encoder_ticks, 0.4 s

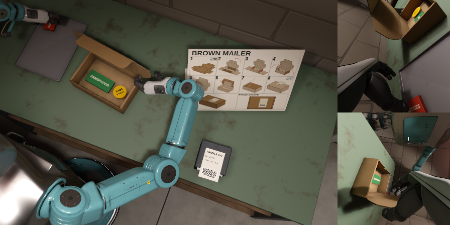R joints 61 35 -38 65 112 -87 -137, 569 -182 1001, 50 59 -64, -73 68 6, 46, tips 15 16 124, 21 77 125, 4 77 125. L joints 63 54 -60 80 85 -46 -50, 605 331 932, 32 15 -94, -52 85 -5, 72, tips 15 -3 124, 22 -90 126, 4 -90 126. Torso joints 329. Base. Camera 178 -479 2173, 25 13 -96, 48 -87 0
2737,2449,1613,2786,3320,1063,493,46,15,16,124,21,77,125,4,77,125,2761,2668,1368,2957,3013,1524,1480,72,15,-3,124,22,-90,126,4,-90,126,329,0,0,2048

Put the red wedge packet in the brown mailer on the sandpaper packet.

2737,2449,1613,2786,3321,1062,492,46,15,16,124,21,78,125,4,77,125,2791,2519,1431,2566,3192,1418,942,70,15,-6,124,21,-88,125,4,-90,125,329,0,0,2048
